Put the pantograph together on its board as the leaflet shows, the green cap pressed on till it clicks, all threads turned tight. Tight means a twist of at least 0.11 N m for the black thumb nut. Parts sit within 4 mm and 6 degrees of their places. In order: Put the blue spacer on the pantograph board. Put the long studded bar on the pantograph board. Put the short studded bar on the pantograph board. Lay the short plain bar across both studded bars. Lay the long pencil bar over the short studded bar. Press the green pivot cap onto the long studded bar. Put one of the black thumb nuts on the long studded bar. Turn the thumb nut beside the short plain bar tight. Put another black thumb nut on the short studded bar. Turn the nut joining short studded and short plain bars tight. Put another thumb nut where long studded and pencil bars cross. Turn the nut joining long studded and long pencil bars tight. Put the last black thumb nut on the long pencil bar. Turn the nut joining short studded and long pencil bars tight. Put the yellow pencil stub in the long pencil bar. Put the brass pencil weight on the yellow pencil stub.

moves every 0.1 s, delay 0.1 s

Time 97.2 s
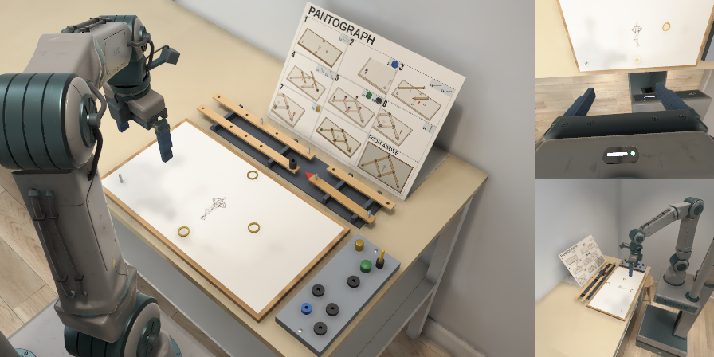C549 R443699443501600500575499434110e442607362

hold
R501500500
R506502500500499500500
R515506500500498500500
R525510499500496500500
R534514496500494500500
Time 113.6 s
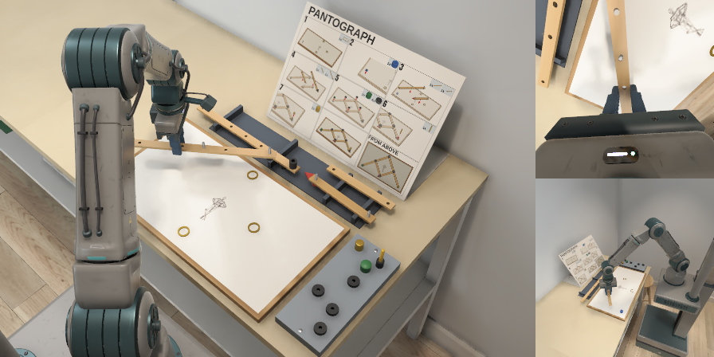C549 R447746483501600500490501401019e442631416

R481509479500490500500
R490510488499495500500
R496507495
R499503499
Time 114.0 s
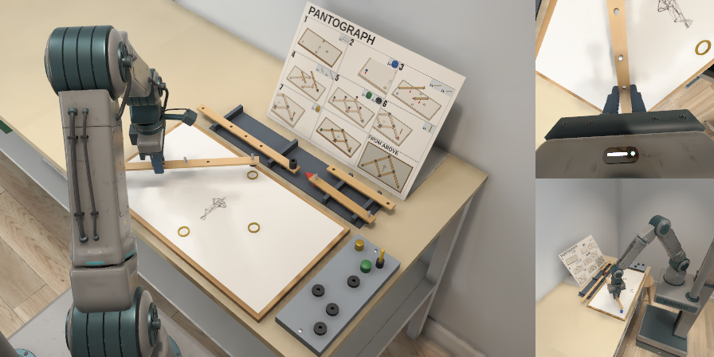C549 R438750474501600500505500400019e439628412

hold
hold
hold
R501502500
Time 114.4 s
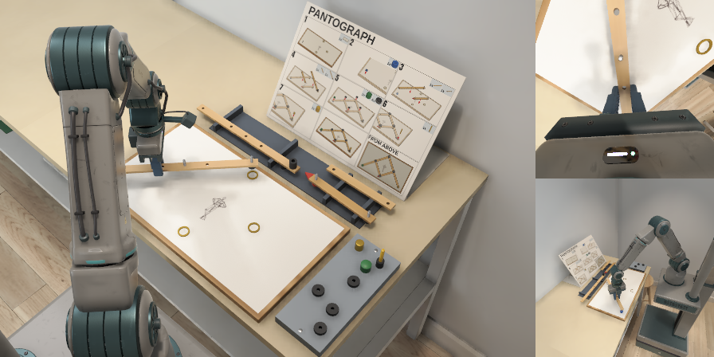C549 R438751473501600500505500400019e439628413

R501504500
R500505500501500501500
R500505500
R501505500
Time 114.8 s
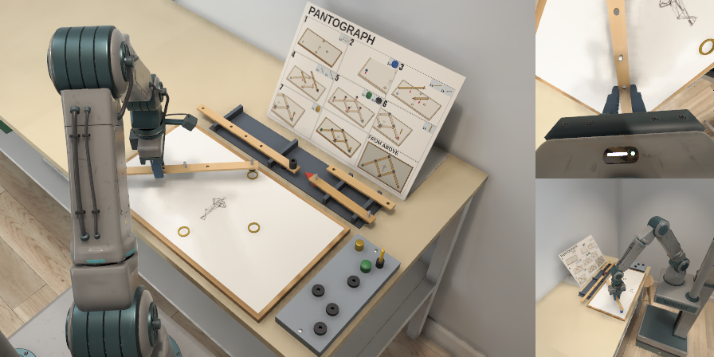C549 R438753473500600500505500400019e439629414

R500506500
R500506500
R500505500
R500505500
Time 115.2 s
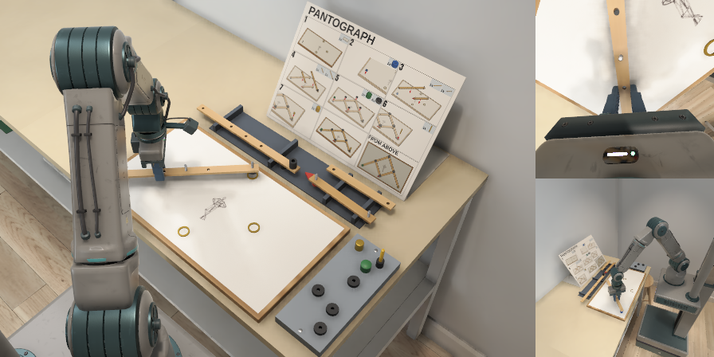C549 R438755473500600500505500400019e439630415

R500506500
R500506499
R500505499
R500505500
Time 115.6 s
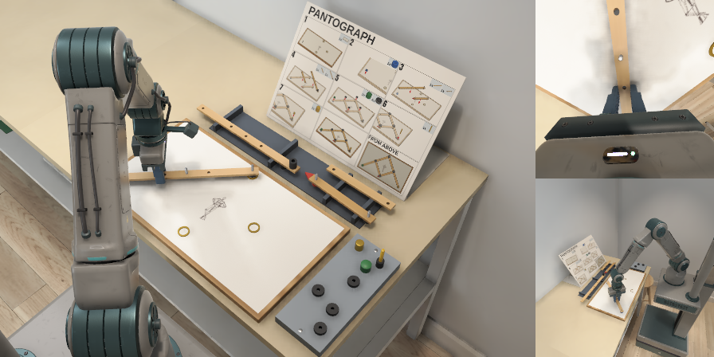C549 R438758473500600500505500400019e439631416

R500504500
R500500500500500500500
hold
hold
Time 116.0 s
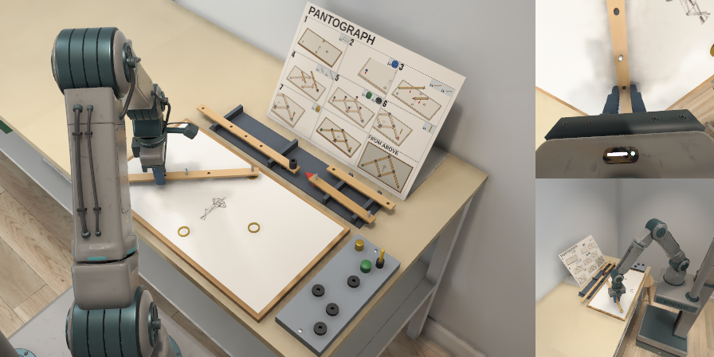C549 R438758473500600500505500400019e439632417

hold
hold
hold
R500500500500500500510
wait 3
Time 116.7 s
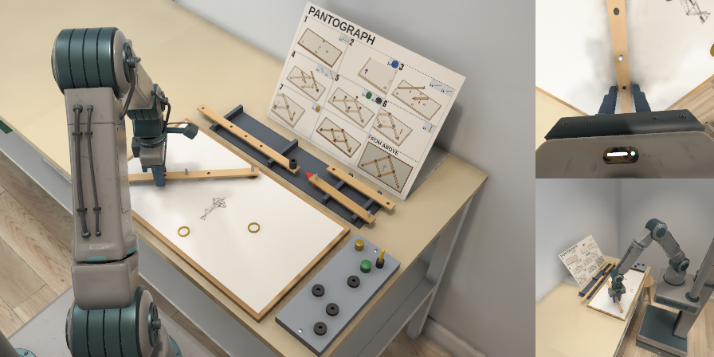C549 R438758473500600500505500400029e439632417

hold
R501491500
R501479500
R509474498500502500500
R521477496500505500500
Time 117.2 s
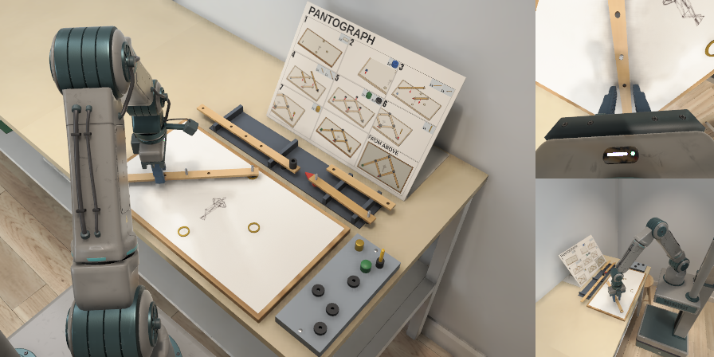C549 R438754473500600500505500400029e439630414

R538484493499509500500
R552490490499512500503
R561496489500514500500
R564499488500515500500
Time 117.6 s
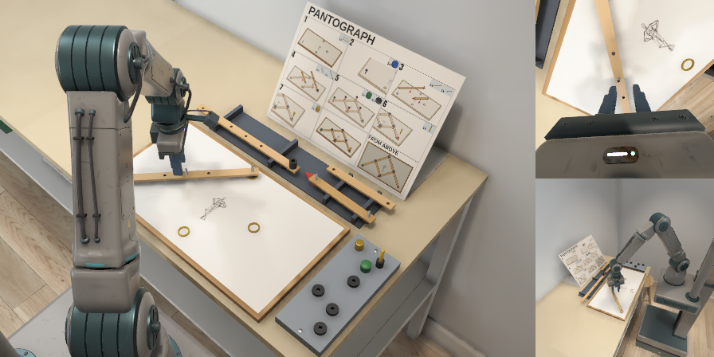C549 R453746471500600500492500400032e445626409

R564500488500516500500
R564500488500515500500
R564500488500515499500
R564500488500515499503
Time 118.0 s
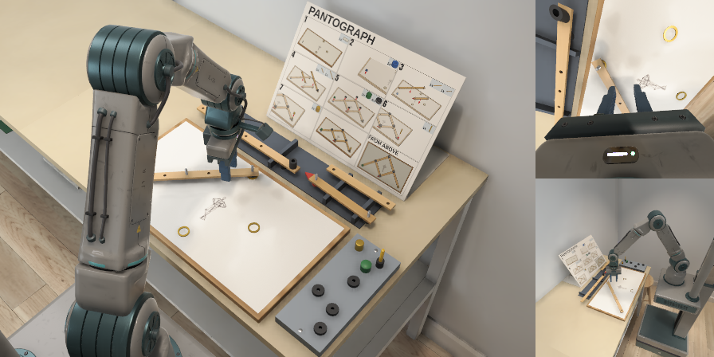C549 R481746466500600500470500405032e456626408

R564500488500515500500
R564499488500515500504
R564500488500515500500
R563501488500515500505
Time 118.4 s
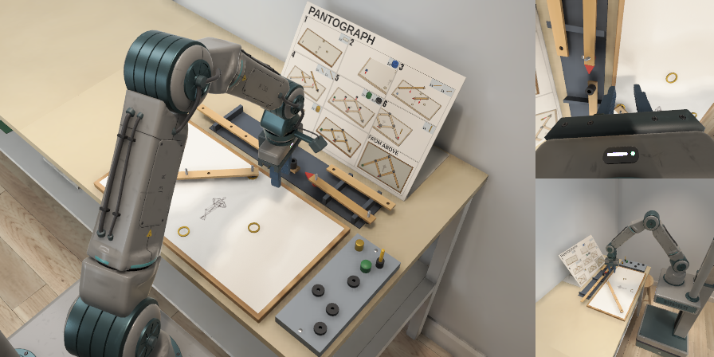C549 R510746461500600500449500414032e468630409

R557503489500514499500
R548505491500511499500
R533509494500508500500
R519513496501505500500
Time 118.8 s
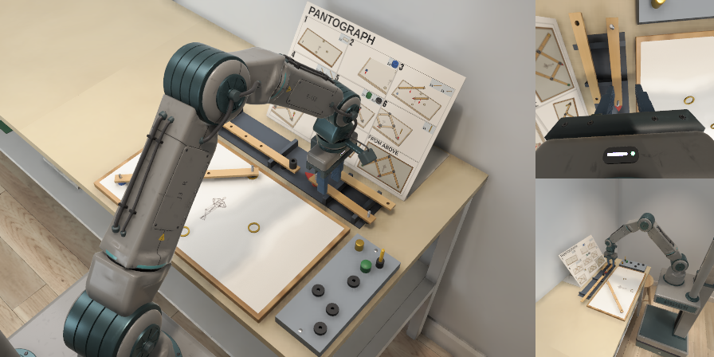C549 R534747456500600499432500426037e480637410

R508511498
hold
hold
R500500500
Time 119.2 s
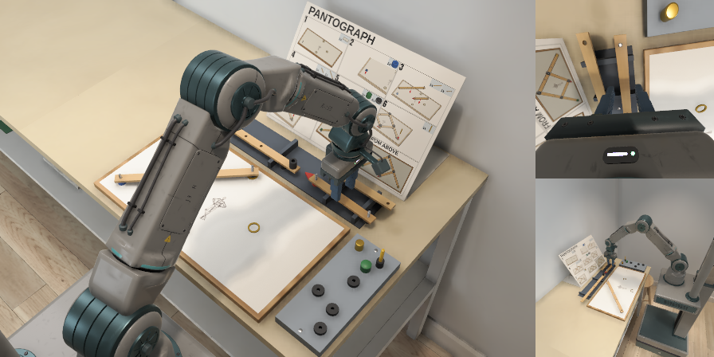C549 R539751455500600500429500429037e484640411

hold
R500502500
R500509500
R500515500
R500516500499500500500
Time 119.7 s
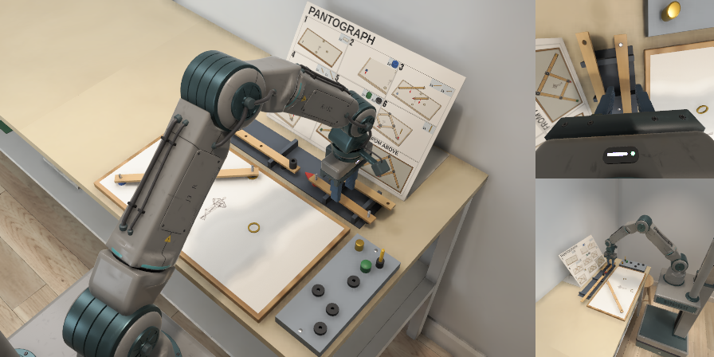C549 R539753455500600500429500429037e484641412

R500512500
R500508500
R500504500
hold
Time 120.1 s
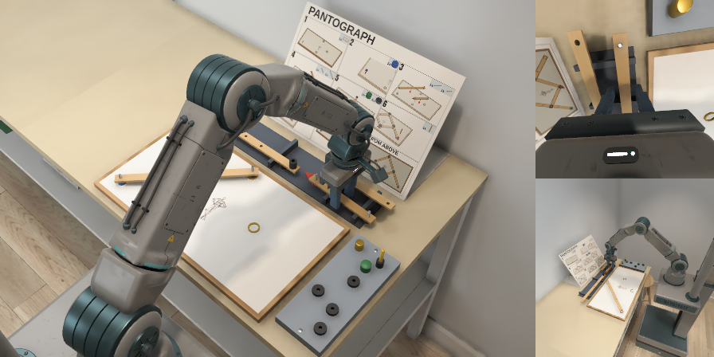C549 R540758455500600499429500429037e486644414

R500500500500500500472
hold
hold
hold
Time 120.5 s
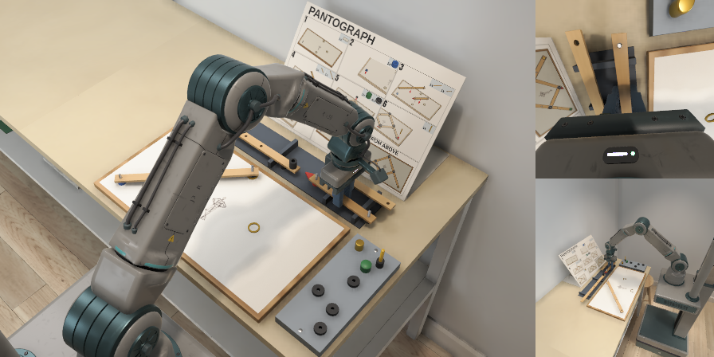C549 R540759455500600499429500429019e486644414

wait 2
R500488500
R498476500
R490473498500497500500
R481478495500493500500
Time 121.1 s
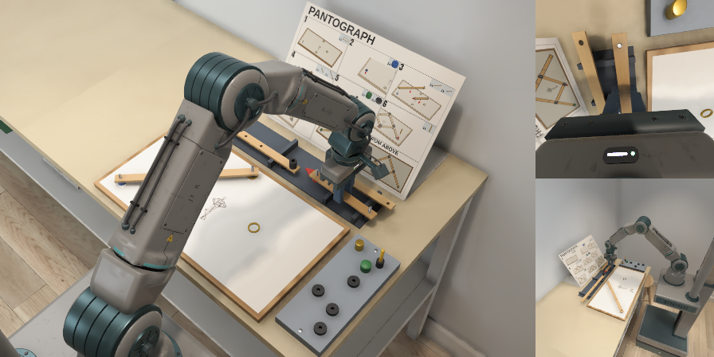C549 R539754455501600499429500429019e484642413

R468484492500488500500
R456490489500484500500
R450496487500482500500
R450499487500482500500
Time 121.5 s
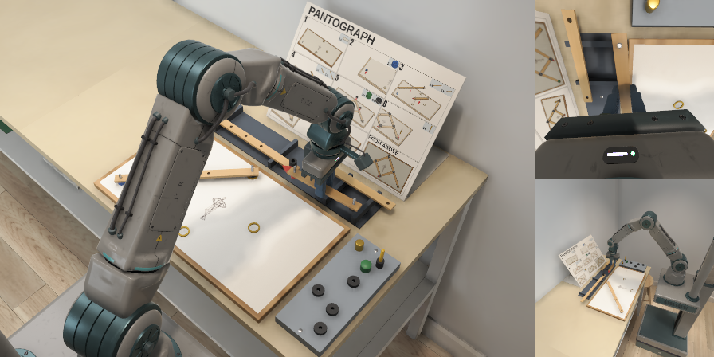C549 R526747452501600500442500418019e476631406

R450500487500482501500
R450499487499482501500
R450499487499482500500
R450500487500482500500
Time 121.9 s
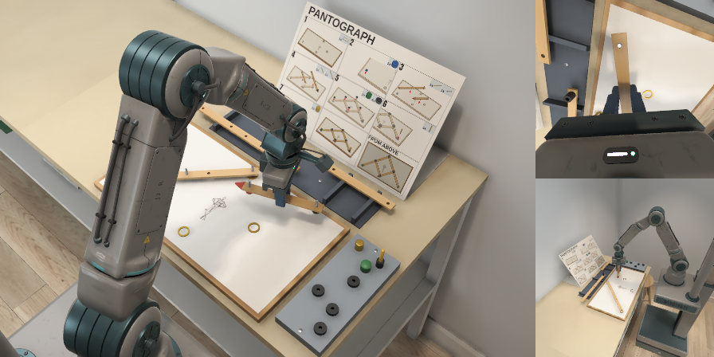C549 R504746446500600500467500406019e466623400

R450502487500482501500
R452504487500483501500
R459508489500486500500
R468513491500489500500
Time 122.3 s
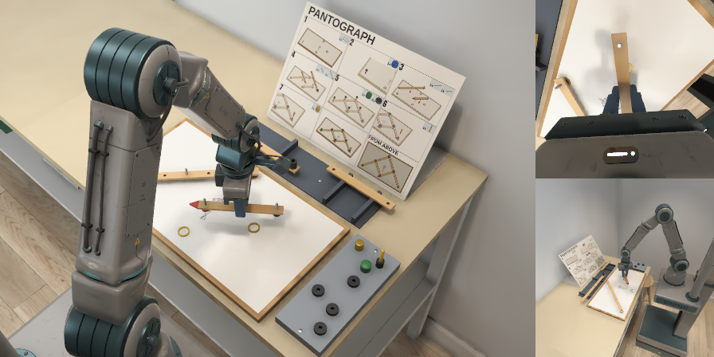C549 R483747440500600500493500400019e458618394

R480516495499493500500
R491516498499497500500
R497511499500499501500
hold
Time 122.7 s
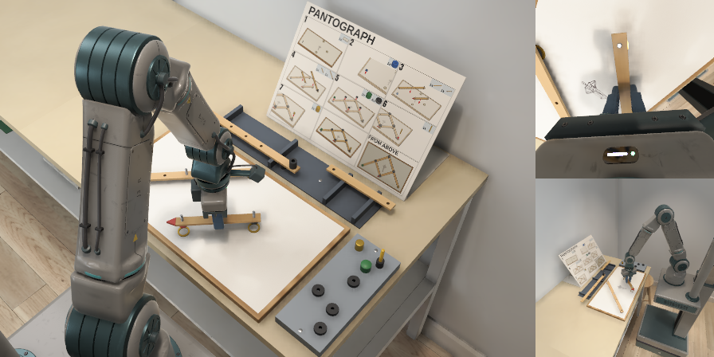C549 R473754437501600499505499400019e455619397

hold
hold
hold
R500502500
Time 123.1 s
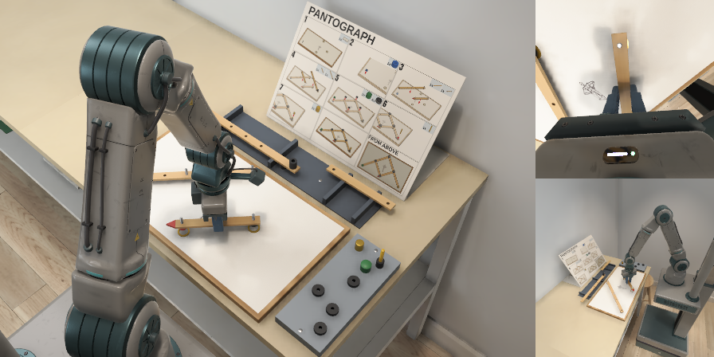C549 R473755437500600500505500400019e456619397

R500504500
R500506500
R500506500
R500505500
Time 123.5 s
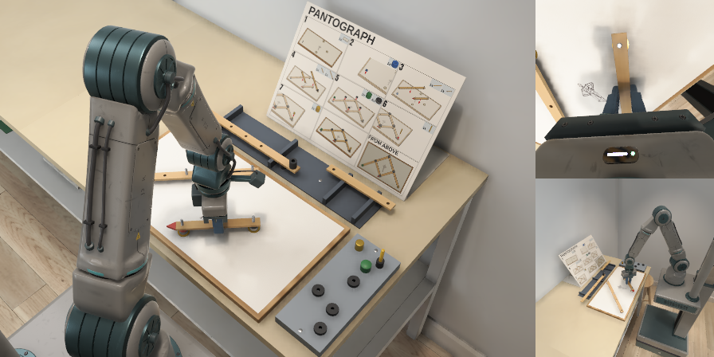C549 R473757437500600500505500400019e457620399

R500505500
R500505500
R500503500
R500500500
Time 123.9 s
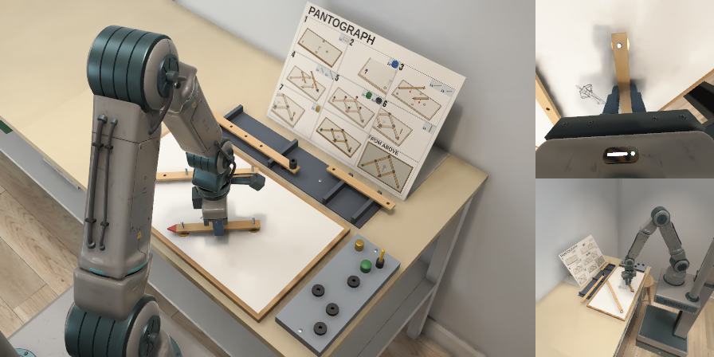C549 R473759437500600500505500400019e457621401

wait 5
R500500500500500500510
hold
hold
hold
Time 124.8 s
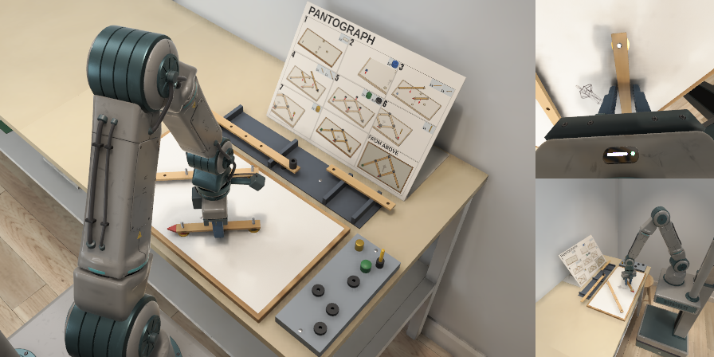C549 R473759437500600500505500400029e457621401

R500499500
R500489500
R502478500
R509475502500502500500
R518478506500506500503
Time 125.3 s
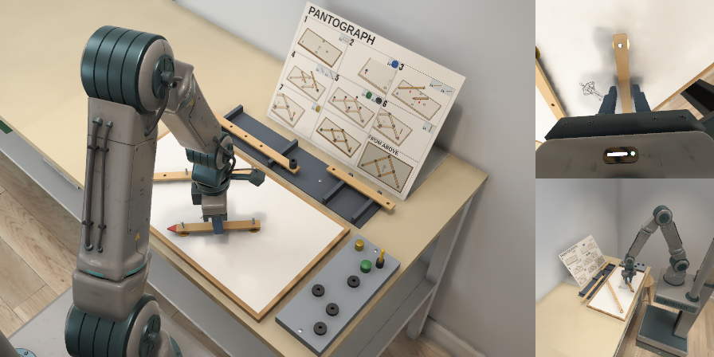C549 R473754437500600500505500400029e456619397

R533485512500510500500
R547490516500514500500
R556496518500516500500
R558499518500517500500
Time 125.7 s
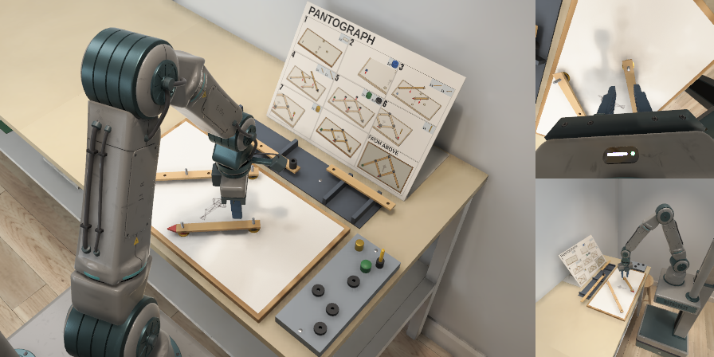C549 R486746442500600500491500400032e459619395

R558500519500517500500
R559500519500517499503
R559501519500517499500
R559500519500517499500
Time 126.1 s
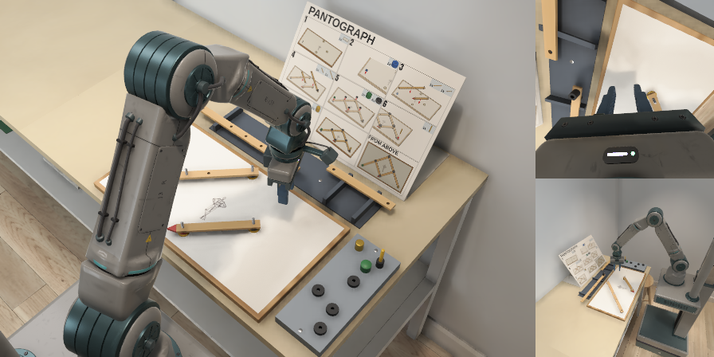C549 R512746451500600499465500406035e470627403

R559500519500517500500
R557501518501516500500
R550504516501514499500
R541507513500512499503
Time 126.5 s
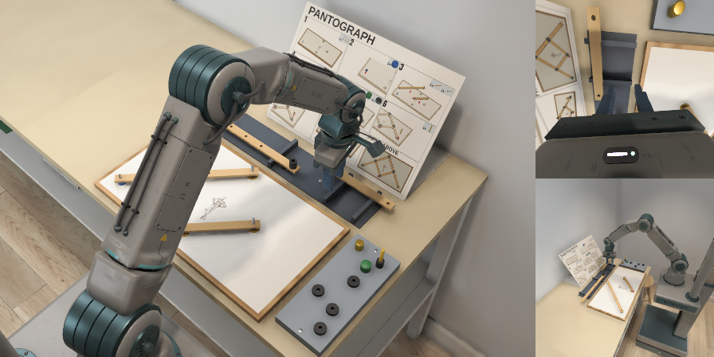C549 R537746459500600499443499418035e482639412

R528511509500508500500
R515513505501504500500
R506508502501502499500
R501503500
